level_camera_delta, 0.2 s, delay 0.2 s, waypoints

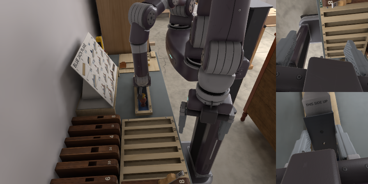R -6 628 867, -2 71 70, 100 -1 3, 49. L 155 393 319, 0 100 1, -97 -1 25, 94. Base. Camera 716, -3 62 79, 100 5 0

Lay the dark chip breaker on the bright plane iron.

R500506508502500500490 L500500499500501500500 B500500500
